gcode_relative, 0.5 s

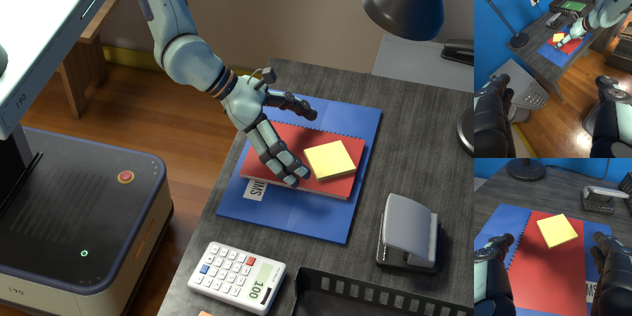R 732 -102 57, 78 4 -63, 12 -99 7, 148, tips 0 -85 177, 15 84 178, -15 86 178. L 462 233 283, 60 -46 -66, -70 -70 -14, 152, tips 0 92 177, 15 -91 178, -15 -91 178. Camera 947 -1018 1073, -24 62 -75, 95 31 -4

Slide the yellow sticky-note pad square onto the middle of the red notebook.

T1 G91 G1 X16.4 Y-4.9 Z20.3 A-0.7 B-1.2 C17.7 S115.4
T1 M100 (thumb) 0.0 10.4 0.6
T1 M100 (index) 0.0 -17.8 0.5
T1 M100 (middle) 0.0 -17.2 0.6
